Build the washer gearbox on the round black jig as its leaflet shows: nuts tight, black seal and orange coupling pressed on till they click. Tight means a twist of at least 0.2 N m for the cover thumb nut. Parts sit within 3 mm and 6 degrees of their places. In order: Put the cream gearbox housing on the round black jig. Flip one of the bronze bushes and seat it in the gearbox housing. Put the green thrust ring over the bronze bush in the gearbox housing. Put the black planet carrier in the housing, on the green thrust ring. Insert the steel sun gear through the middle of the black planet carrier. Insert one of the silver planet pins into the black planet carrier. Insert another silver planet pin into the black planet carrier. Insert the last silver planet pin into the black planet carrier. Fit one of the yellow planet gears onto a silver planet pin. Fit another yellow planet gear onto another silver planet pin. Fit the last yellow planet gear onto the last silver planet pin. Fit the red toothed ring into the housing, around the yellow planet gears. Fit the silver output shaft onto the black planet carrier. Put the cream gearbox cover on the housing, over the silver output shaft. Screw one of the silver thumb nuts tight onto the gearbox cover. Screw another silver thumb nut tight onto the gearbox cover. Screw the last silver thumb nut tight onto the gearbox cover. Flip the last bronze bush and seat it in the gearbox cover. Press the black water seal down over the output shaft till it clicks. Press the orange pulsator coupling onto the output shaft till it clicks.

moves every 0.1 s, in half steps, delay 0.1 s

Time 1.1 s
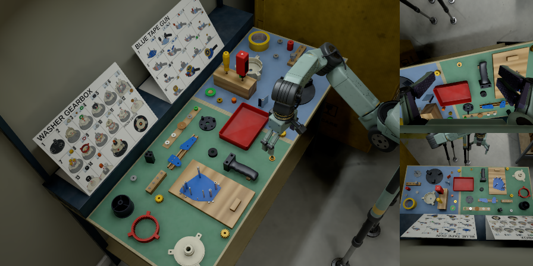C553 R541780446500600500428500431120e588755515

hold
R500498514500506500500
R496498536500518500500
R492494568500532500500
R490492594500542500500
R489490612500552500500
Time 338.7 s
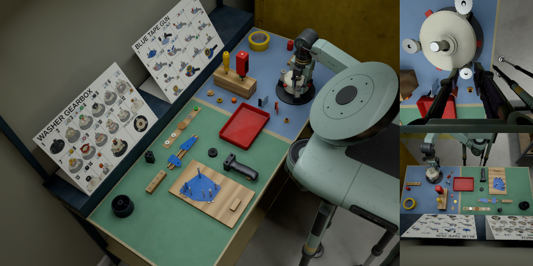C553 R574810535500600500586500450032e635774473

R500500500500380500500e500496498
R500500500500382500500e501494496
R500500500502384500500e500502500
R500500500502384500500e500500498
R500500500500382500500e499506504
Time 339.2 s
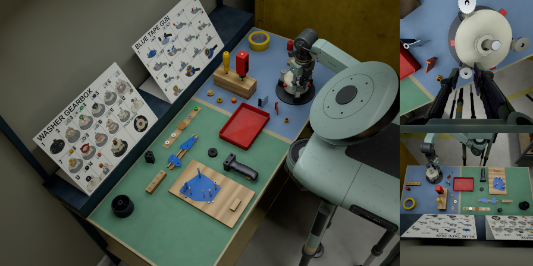C553 R574810535500600500584500554032e635773473

R500500500500380500500e498496500
R500500500500384500500e500504502
R500500500500384500500e500498500
R500500500500384500500e500500500
R500500500500382500500e500496498
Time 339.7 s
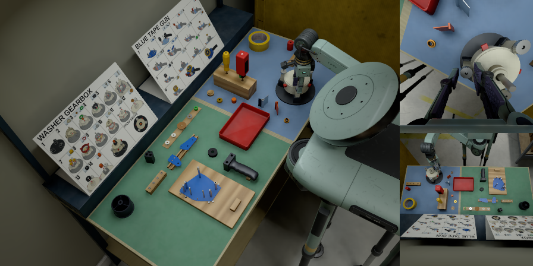C553 R574810535500600500492500600032e635773473

R500500500500380500500e500504502
R500500500500382500500e500500500
R500500500500384500500e500496498
R500500500500384500500e500500500
R500500500500384500500e500500500
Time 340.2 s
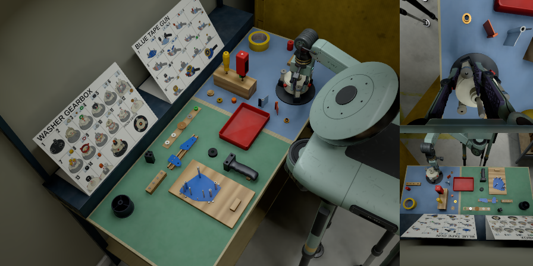C553 R574810535500600500407500538032e635773473

R500500500500384500500e502504500
R500500500502390500500
R500500500500428500500
R500500500500476500500
R500500500
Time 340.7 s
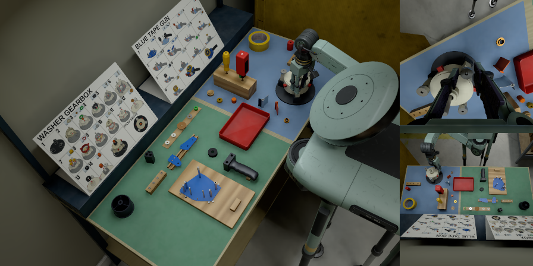C553 R574810535500600500415500447032e635777474

hold
R500500500500500500484
R500500500
hold
hold
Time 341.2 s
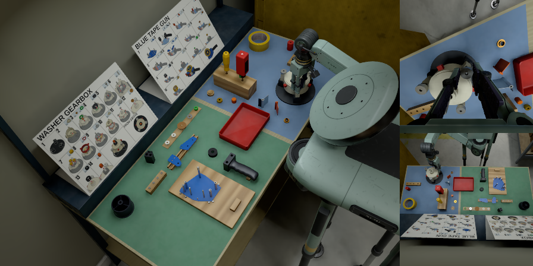C553 R574810534500600500416500445024e635777474

hold
hold
hold
R500500500500502500490
R500500500500508500500
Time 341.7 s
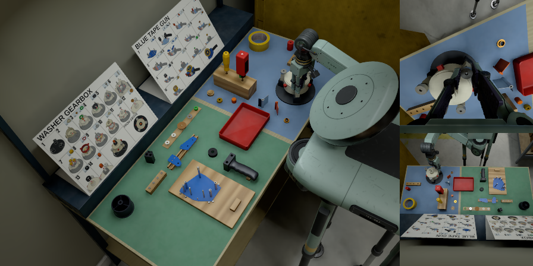C553 R574810534500600500416500446023e635777474

R500500500500544500500e498478489
R500500500500586500500
R500500500500606500500e497480491
R500500500500608500500e498498502
R502500500498608500500e500502502
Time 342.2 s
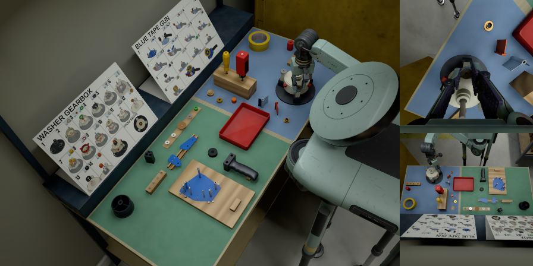C553 R574810534500600500400500506023e635772472

R502500502498608500500e497500504
R502500500500608500500e500500500
R502500500500610498500e500500500
R502500500500610498500e500498500
R502500500500610500500e500498498
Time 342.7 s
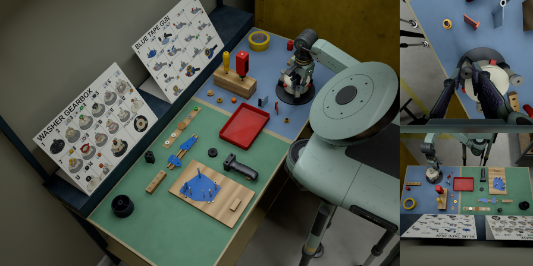C553 R574810534500600500451500587023e635773472

R502500500500610500500e500498498
R502500500500608500500e498500502
R502500500498612500500e500502502
R502500500498610500500e500500502
R502500500498608500500e500500500
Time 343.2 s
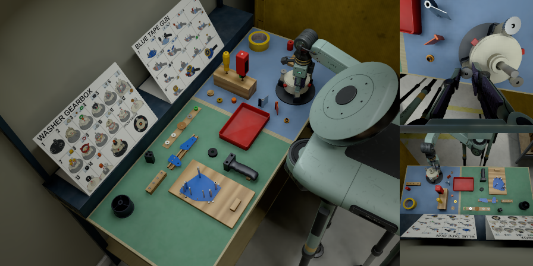C553 R573810535500600500548500588023e635773472

R502500500500612500500e500500500
R502500500498612500500e500500500
R502500498498608500500e500500500
R502500498500608500500e500502500
R502500498500610500500e502502498
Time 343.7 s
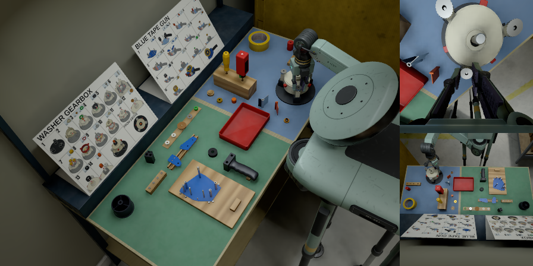C553 R574810535500600500600500504023e635772472

R502500498500608500500e500500500
R502500498500610500500e500500500
R502500498500610500500e500502500
R502500498500608500500e500500500
R500500498500610500500e500500500
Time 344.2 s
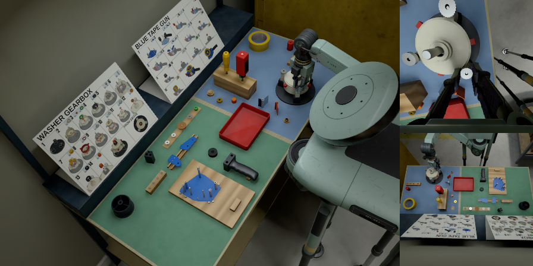C553 R574810535500600500558500419023e635773472

R500500498500608502500e500498498
R500500500500472500500e500500500
hold
hold
hold
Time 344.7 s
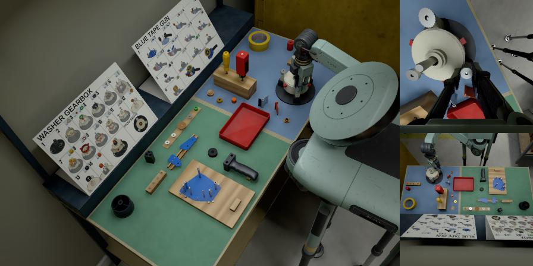C553 R574810535500600501541500409023e635773472

hold
R500500500500498500511
hold
hold
hold
R500492500
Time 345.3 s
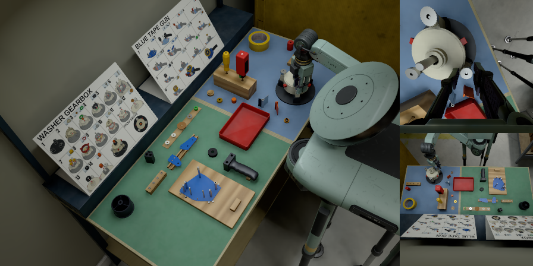C553 R574810535500600501542500409034e635773472

R500472498
R494464487498502502500e496492501
R479482456494510509500e511538506
R466512427493514519500e527594511
R464546417492516521500e530640513
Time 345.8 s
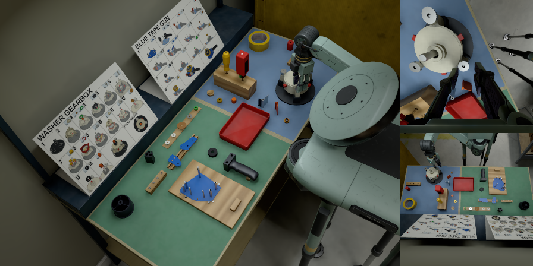C553 R572805530497600499540500408034e635774473

R464566417490516521500e517662517
R466570427491514519500
R471560442493512515500e498624502
R484546463494506509500e491596505
R493534485e494556501
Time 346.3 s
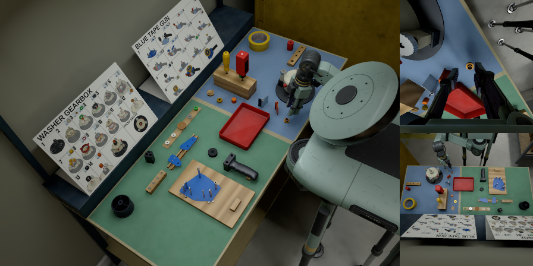C553 R563819511480598495527501404034e640809474

R499516496498500500500
R498506498
hold
hold
hold
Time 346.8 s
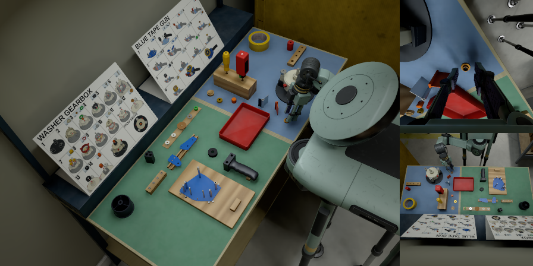C553 R562824509478597494526500404034e639816474

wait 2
R500506502500502500496e495514503
R499514504e491528507
R500522502
R500526500
R502522500
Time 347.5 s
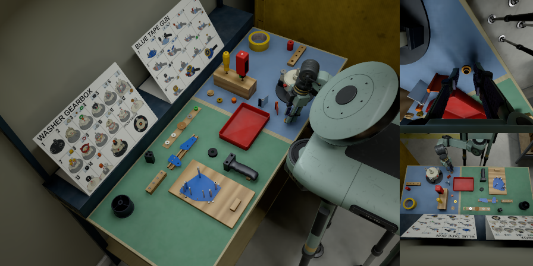C553 R562827509478597494526500403030e638820475

R500514500
R500506500
hold
hold
R500502500500500500478
hold
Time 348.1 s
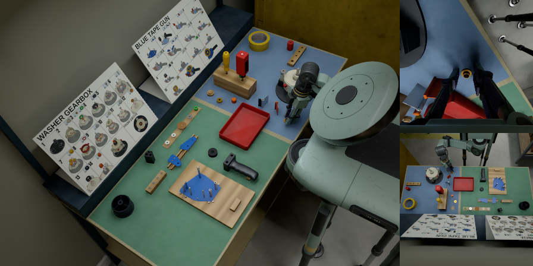C553 R562830509478597494525500403030e638822474

hold
hold
hold
hold
hold
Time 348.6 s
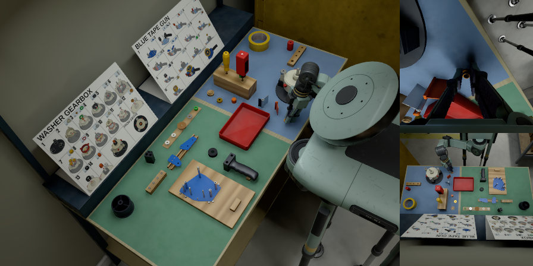C553 R562830509478597494525500403015e638823474

hold
R501488504500496500500e501482504
R505468509501490496500e507446507
R514444525502480488500e508400514
R523424543506466479500
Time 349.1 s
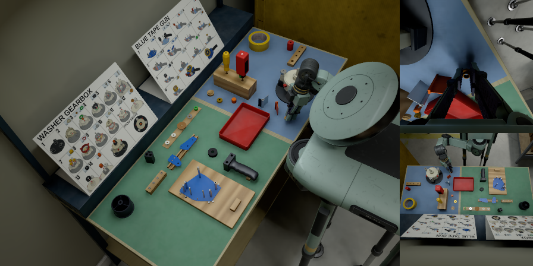C553 R563825511481598493530499405015e639818474

R531412558511456473500e491328505
R535406567515452470500e484308485
R542406574522448467500e472368497
R544416585526442466500e468424511
R547426591530436465500e477448504
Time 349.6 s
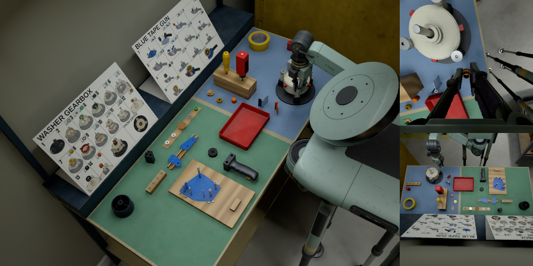C553 R572801528508600504568497426015e634779477

R549434594536434468500e491468492
R548460596540434470500e513504484
R550498600545434473500e535546476
R545526593544438479500e546598482
R527524553528464491500e532584489
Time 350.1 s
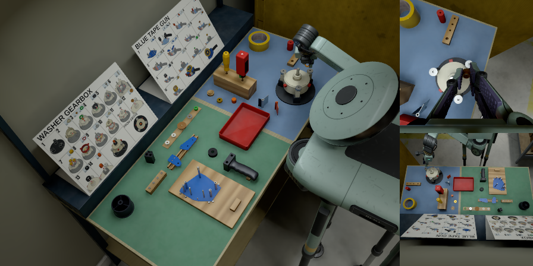C553 R584792554520587546597491476015e634775475

Re513540496
R500502500502498498500
hold
hold
R487504514502494500500e496488501
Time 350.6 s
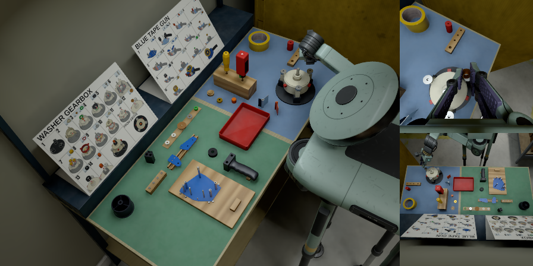C553 R587794558517582555598490485015e638786474

R473508530504488499500e491474503
R457510547505480497500e487486516
R447514558509472497500
R447520558512460500500
R453522551516450501500
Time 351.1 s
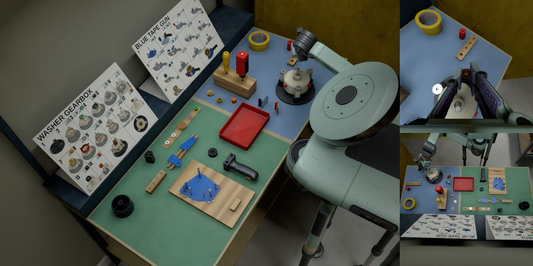C553 R577797569508579560599488502015e635783478

R463520538518444501500
R471522527518444503500
R476522522517444505500
R478520521517444507500
R478520523517444507500
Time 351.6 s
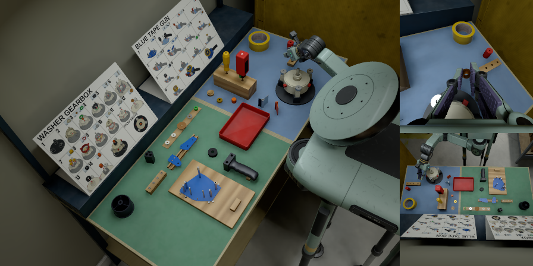C553 R568802578474570567587486548015e638800478

R478522523515446509500
R476522520512446510500
R476522520514446511500
R479526519514446511500
R479534519512444512500
